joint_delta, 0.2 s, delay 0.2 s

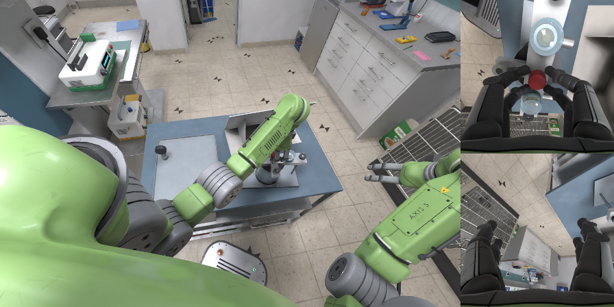R joints 20 -25 84 77 124 143 13, 493 -351 342, 41 -15 -90, 3 99 -15, 126, tips 18 -74 147, 18 74 147, -18 74 147, -18 -74 147. L joints -22 6 63 41 124 143 1, 532 11 207, 0 0 -100, 82 57 0, 23, tips 18 19 147, 18 -20 147, -18 -19 147, -18 19 146. Torso joints 844. Base. Head 23 57. Camera 97 26 827, 50 21 -84, 39 -92 0

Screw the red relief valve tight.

Rt500500500r500500500 L500532407593439575929501t500500500i500500500m500500500r500501500 E500500
